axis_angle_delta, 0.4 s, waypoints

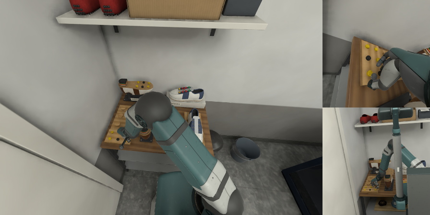R 370 456 39, 0 0 -100, 58 81 0, 16, tips 17 25 106, 17 68 107, 6 44 74. Base. Head 5 50. Camera 17 180 813, 64 6 -77, 9 -100 0

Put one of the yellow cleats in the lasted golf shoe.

position: 0.0 0.0 -0.9; rotation: -0.38 -0.86 0.34 0.3; gripper: 1.7; thumb: 0.0 -0.1 0.0; index: 0.0 0.1 0.0; middle: 0.0 0.0 0.0
base: 0.0 0.0 0.0
head: 0.1 0.0
